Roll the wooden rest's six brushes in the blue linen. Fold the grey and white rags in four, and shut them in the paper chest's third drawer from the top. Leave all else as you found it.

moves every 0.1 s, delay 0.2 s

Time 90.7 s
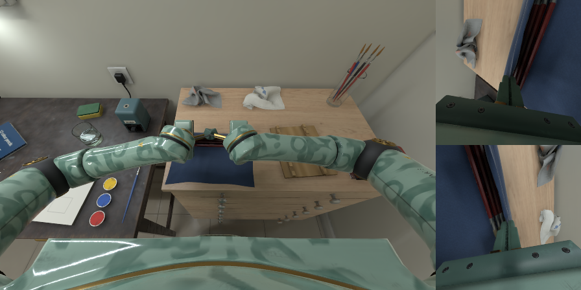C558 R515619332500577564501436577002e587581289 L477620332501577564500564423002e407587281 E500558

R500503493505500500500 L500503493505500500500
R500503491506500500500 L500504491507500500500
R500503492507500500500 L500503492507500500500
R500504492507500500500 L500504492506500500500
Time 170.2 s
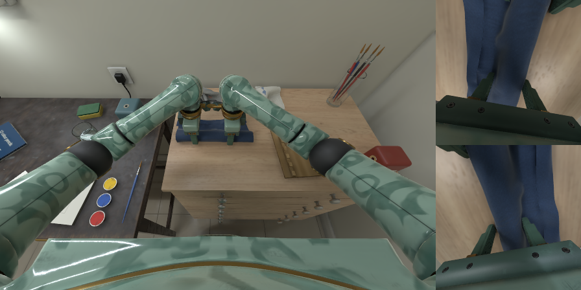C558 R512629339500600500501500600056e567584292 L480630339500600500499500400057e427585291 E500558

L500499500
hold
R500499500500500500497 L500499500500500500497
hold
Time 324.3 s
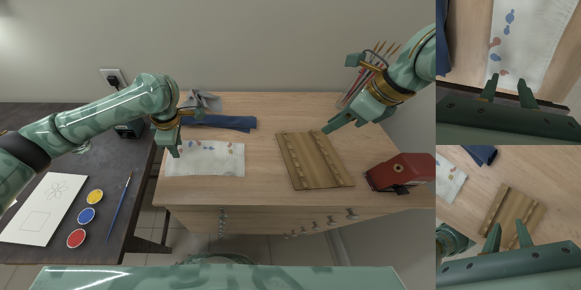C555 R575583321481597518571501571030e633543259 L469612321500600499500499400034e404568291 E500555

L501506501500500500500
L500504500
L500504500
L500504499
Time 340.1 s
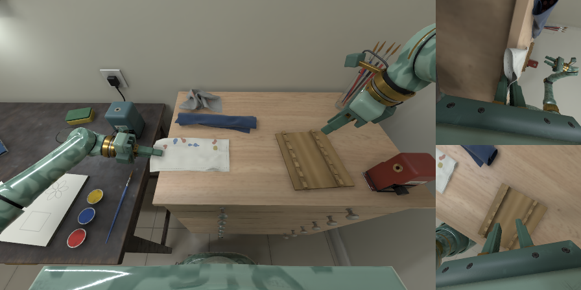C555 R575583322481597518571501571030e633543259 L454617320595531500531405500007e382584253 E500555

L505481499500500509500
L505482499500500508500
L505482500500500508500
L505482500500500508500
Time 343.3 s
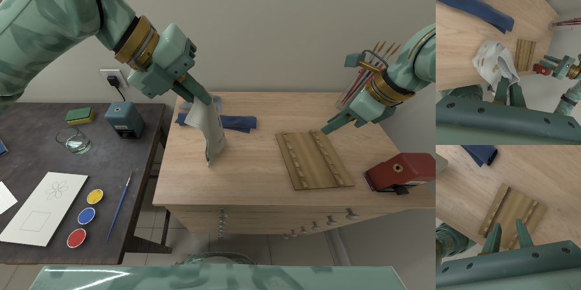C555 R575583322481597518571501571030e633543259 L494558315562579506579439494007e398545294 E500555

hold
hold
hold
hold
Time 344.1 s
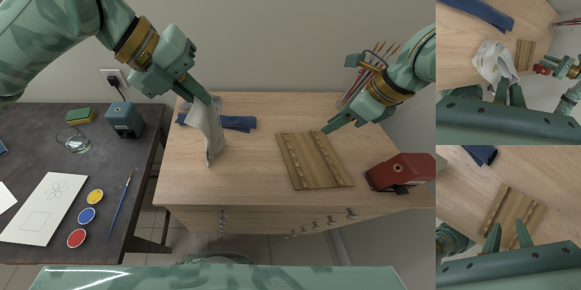C555 R575583322481597518571501571030e633543259 L494558315562579506579439494007e398545294 E500555

hold
hold
hold
hold
hold
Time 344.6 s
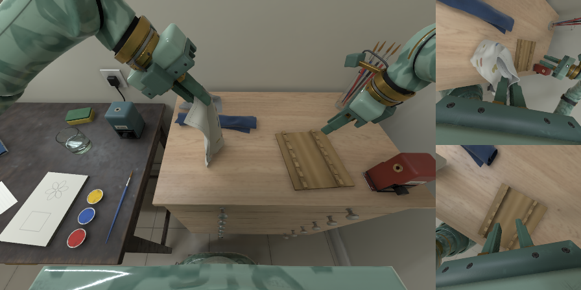C555 R575583322481597518571501571030e633543259 L494558315562579506579439494007e398545294 E500555

hold
hold
L504499492500497502500
L509499484499495503500
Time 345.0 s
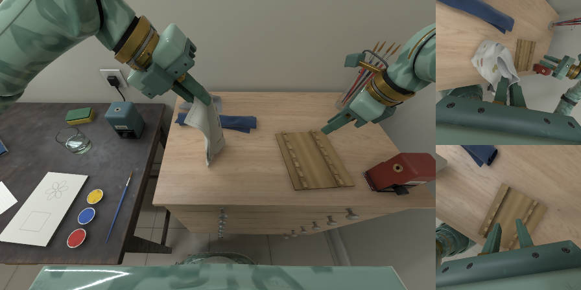C555 R575583322481597518571501571030e633543259 L494558315562579506579439494007e398545294 E500555

L511498479499494503500e509490506
L511498479498494503500
L511499480498494503500
L511499480499494503500
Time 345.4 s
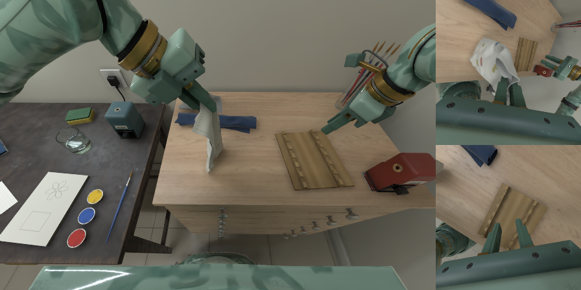C555 R574583322481597518571501571030e633543259 L498557308558581509581442500007e400542295 E500555

L511498479499495503500
L510498479498495503500
L510499480498495503500
L510499480498494503500
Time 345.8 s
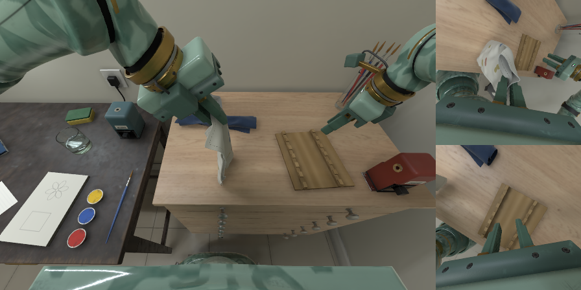C555 R575583322481597518571501571030e633543259 L503557300553584512583446508007e405535298 E500555

L511498480499494503500
L510498481499495502500
L506499487499497501500
hold
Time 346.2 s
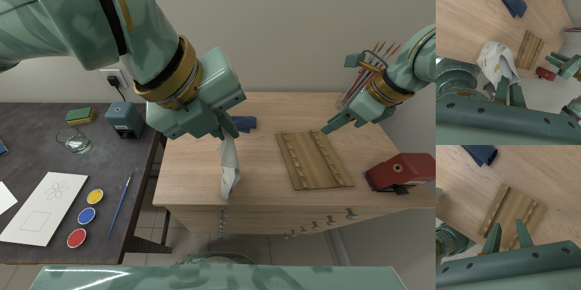C555 R575583322481597518571501571030e633543259 L507556292548586515585450517007e411526301 E500555

hold
hold
hold
hold
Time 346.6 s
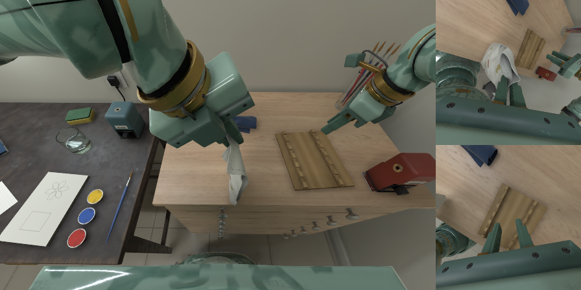C555 R575583322481597518571501571030e633543259 L508556290548587515585450519007e414523301 E500555

hold
L500499500
hold
hold
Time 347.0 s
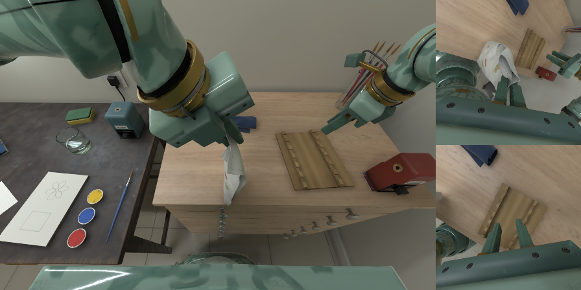C555 R575583322481597518571501571030e633543259 L508556290548587515585450519007e414524301 E500555

hold
hold
hold
hold
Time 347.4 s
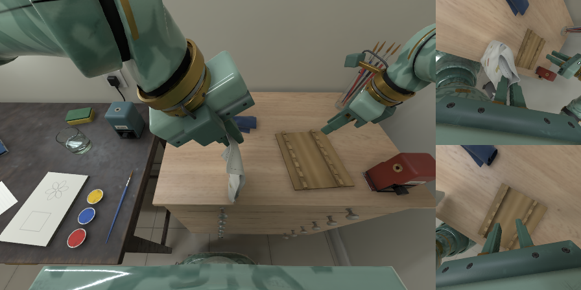C555 R575583322481597518571501571030e633543259 L508556290548587515585450519007e414524301 E500555

hold
hold
hold
hold
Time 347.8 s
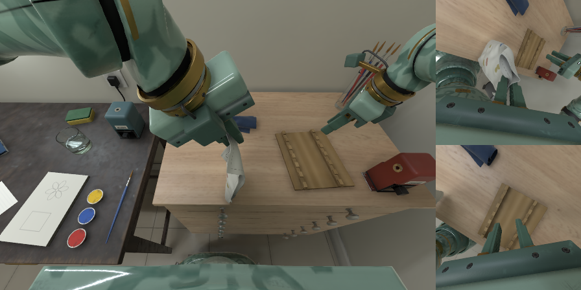C555 R575583322481597518571501571030e633543259 L508556290548587515585450519007e414523301 E500555

hold
hold
hold
hold
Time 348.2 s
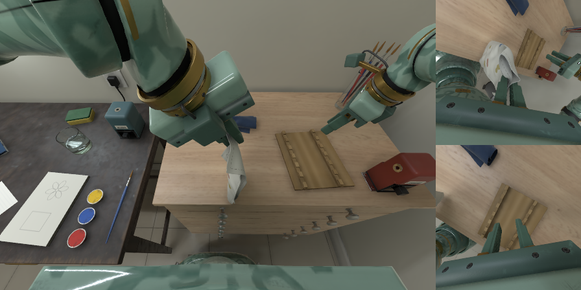C555 R575583322481597518571501571030e633543259 L508556290548587515585450519007e414524301 E500555

hold
hold
hold
hold
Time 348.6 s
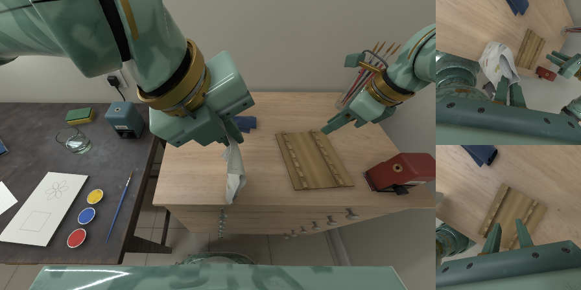C555 R575583322481597518571501571030e633543259 L508556290548587515585450519007e414524301 E500555

hold
hold
hold
hold
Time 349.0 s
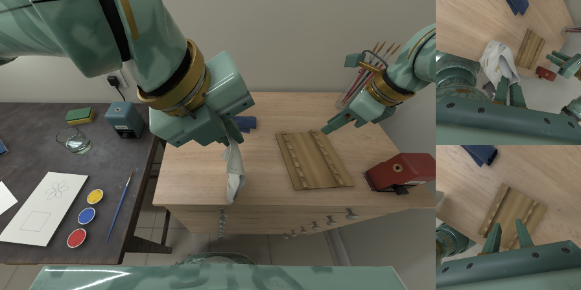C555 R575583322481597518571501571030e633543259 L508556290548587515585450519007e414524301 E500555

hold
hold
hold
L502501496500500501500
L504503493
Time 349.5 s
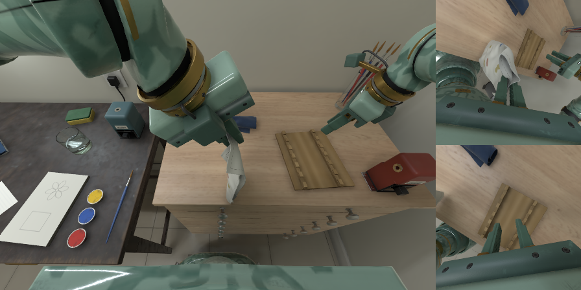C555 R575583322481597518571501571030e633543259 L508556290548587515585450519007e414524301 E500555

L506504491
L505504490500500501500e509501504
L505504491e510499503
L506504492e510500503
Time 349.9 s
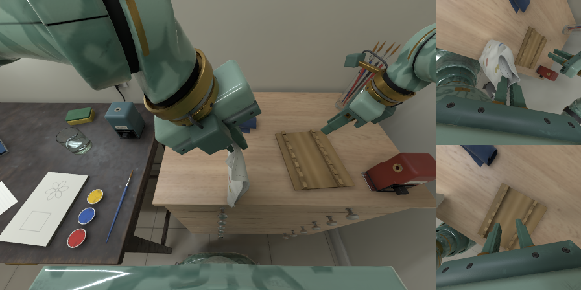C555 R575583322481597518571501571030e633543259 L510558287547587515585451519007e416523302 E500555

L509504494500501501500
L513505496
L515506499499501501500
L515507499499501501500
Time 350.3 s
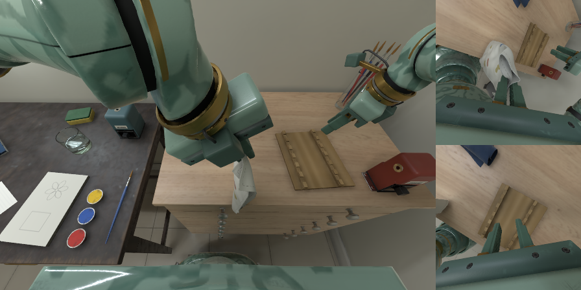C555 R575583321481597518571501571030e633543259 L513559284546588514586452519007e421522303 E500555

L515506499500501501500
L515506498500501501500
L515506498500501501500
L515506499500502501500
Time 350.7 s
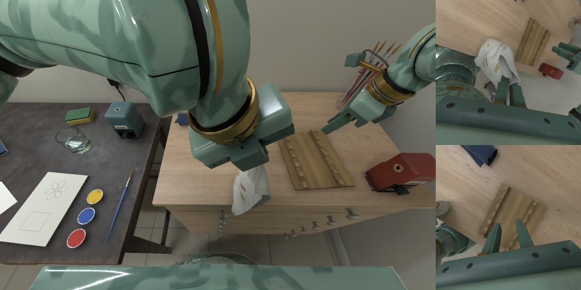C555 R575583321481597518571501571030e633543259 L520562284544589513587454518007e428523304 E500555

L515508500500502501500
L515511500500502501500
L515512500499503502500e518512502
L515512500499503502500
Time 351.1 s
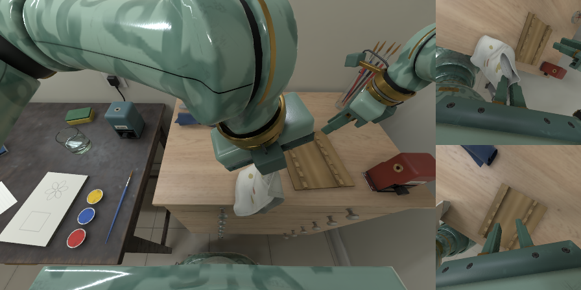C555 R575583321481597518571501571030e633543259 L526566284543590511588456516007e436524305 E500555

L515512500499503502500
L515512501500503501500
L515511501500503501500
L515512500499502501500
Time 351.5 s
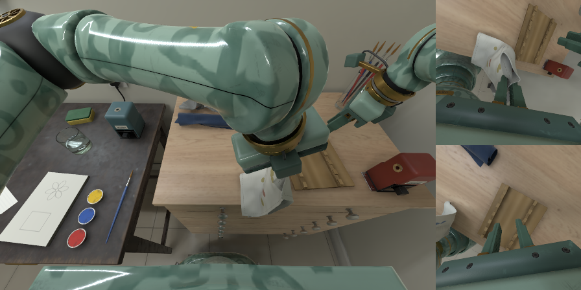C555 R575583322481597518571501571030e633543259 L533571284541591508590459512007e443528306 E500555

L515512500499502502500
L515512500500503502500
L514513501500503502500
L514514501499503501500
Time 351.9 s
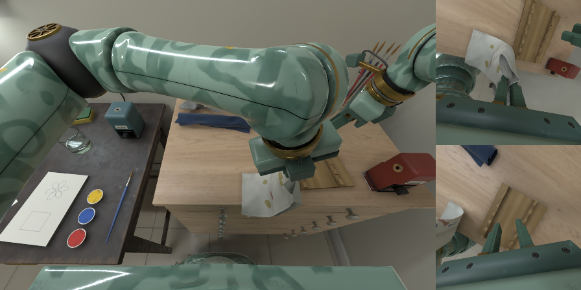C555 R575583322481597518571501571030e633543259 L539576285539592506592461510007e449532306 E500555

L513515501499504501500
L513516501500504501500e513516498
L513516501500504502500e514516497
L513515501499503502500
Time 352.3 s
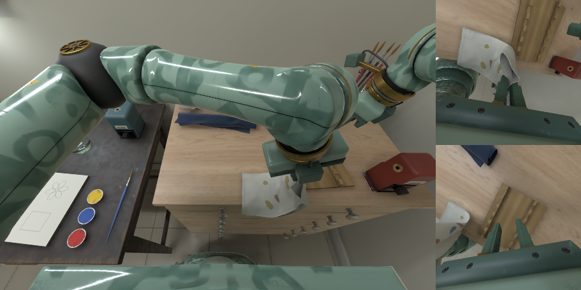C555 R575583322481597518571501571030e633543259 L545583285537593503593463505007e455536305 E500555

L513515501499503501500
L512515501500503501500
L507509501500502501500
hold
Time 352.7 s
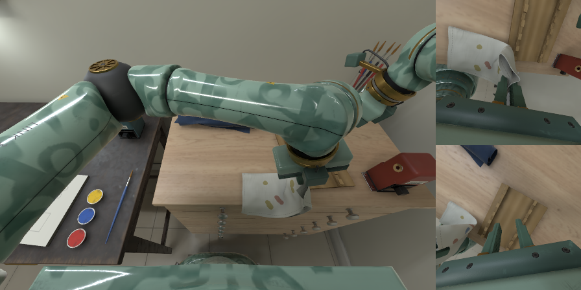C555 R575583321481597518571501571030e633543259 L550589286534594500594466501007e461542304 E500555

L500500499
hold
hold
L500499500
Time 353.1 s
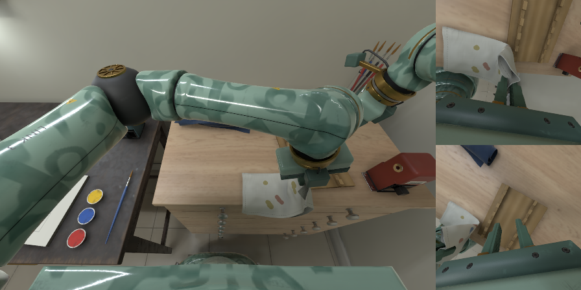C555 R575583321481597518571501571030e633543259 L552591286534594500594466500007e463544303 E500555

hold
hold
hold
L495500500500500497500
L490501500500500493500
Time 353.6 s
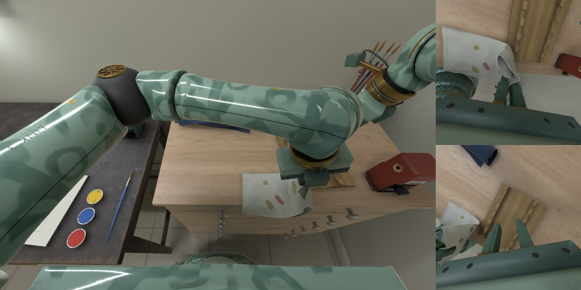C555 R575583321481597518571501571030e633543259 L552591286534594500594466500007e463544303 E500555

L487502499500500491500
L487502499500500491500
L488502499500500492500
L489502499500501492500
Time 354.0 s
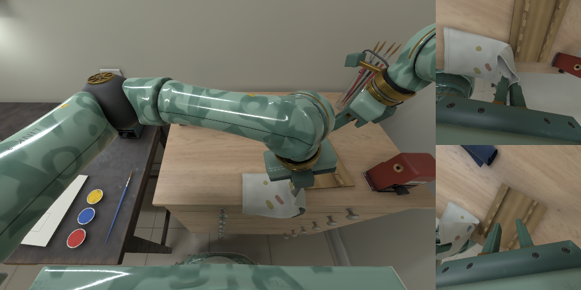C555 R575583321481597518571501571030e633543259 L548592286543590500590457500007e456548304 E500555

L488501499500501492500
L488502499500500492500
L488503499500500492500
L488505499500500492500
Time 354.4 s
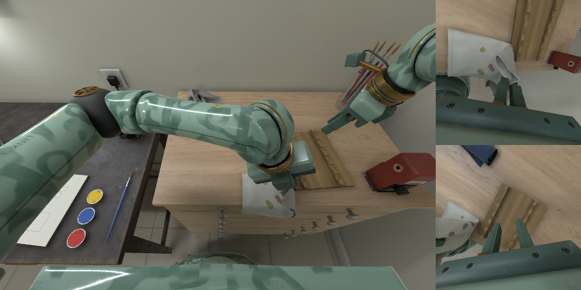C555 R575583321481597518571501571030e633543259 L543592286553585500585447500007e446554305 E500555

L488506500500500492500
L488507500500500492500
L488507499500500491500
L488507499500500491500
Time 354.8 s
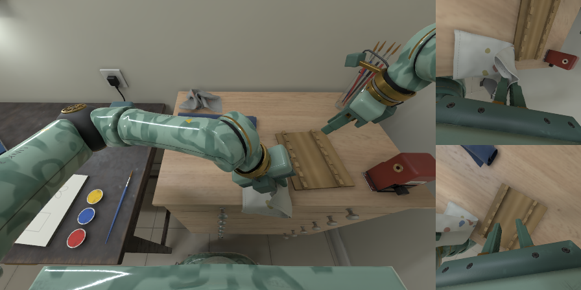C555 R575583321481597518571501571030e633543259 L538595286563578500578437500007e435563302 E500555

L488506499500500492500
L489506499500500492500
L490507499500500493500
L491507499500500494500
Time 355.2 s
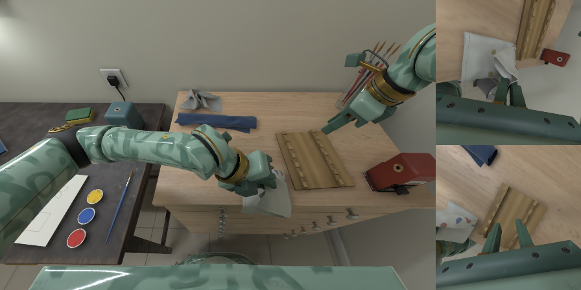C555 R575583321481597518571501571030e633543259 L533598286572569500569428500007e424571297 E500555

L492507499500500495500
L493508499500500495500
L492508499500500495500
L492508499500500495500
